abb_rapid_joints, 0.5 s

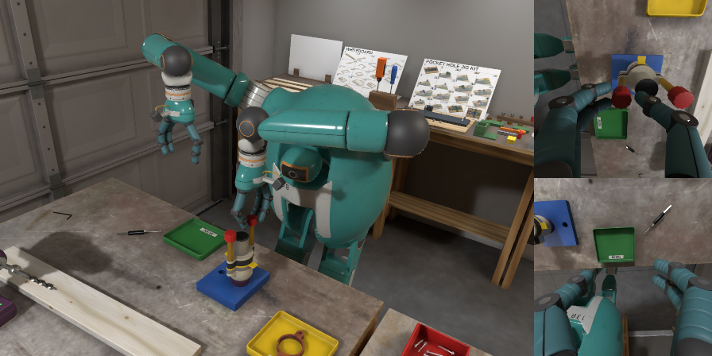R joints 123 80 -86 114 119 -93 151, 384 -222 271, 0 0 -100, -1 -100 0, 79, tips 0 -49 145, 12 48 146, -12 48 147. L joints 117 45 -85 101 -70 83 75, 417 28 186, -1 0 -100, 100 -5 -1, 30, tips 0 24 146, 12 -23 147, -12 -23 146. Torso joints 472. Base. Camera 1101 511 721, -75 -48 -45, -56 83 4
T_ROB_R: MoveAbsJ [122.8,79.8,-85.5,114.3,118.8,-93.1,150.5], vmax, fine, tool0;
T_ROB_R: g_MoveTo 79.3;
T_ROB_R: Set_thumb [0.0,-48.6,145.4];
T_ROB_R: Set_index [11.5,47.7,146.4];
T_ROB_R: Set_middle [-11.5,48.0,146.8];
T_ROB_L: MoveAbsJ [116.6,45.0,-84.6,100.8,-69.7,83.3,75.5], vmax, fine, tool0;
T_ROB_L: g_MoveTo 30.1;
T_ROB_L: Set_thumb [0.0,24.3,145.5];
T_ROB_L: Set_index [11.5,-23.3,146.9];
T_ROB_L: Set_middle [-11.5,-22.6,146.3];
Set_torso [472.2];
Set_base [0.0,0.0,0.0];

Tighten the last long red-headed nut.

T_ROB_R: MoveAbsJ [122.5,79.7,-85.7,114.3,118.7,-92.9,150.4], vmax, fine, tool0;
T_ROB_R: g_MoveTo 79.9;
T_ROB_R: Set_thumb [0.0,-48.8,145.3];
T_ROB_R: Set_index [11.5,48.1,146.4];
T_ROB_R: Set_middle [-11.5,48.4,146.8];
T_ROB_L: MoveAbsJ [122.5,45.6,-92.9,101.3,-65.0,77.3,140.7], vmax, fine, tool0;
T_ROB_L: g_MoveTo 29.8;
T_ROB_L: Set_thumb [0.0,24.4,145.5];
T_ROB_L: Set_index [11.5,-23.1,147.0];
T_ROB_L: Set_middle [-11.5,-22.4,146.2];
Set_torso [473.1];
Set_base [-0.1,-0.1,0.0];
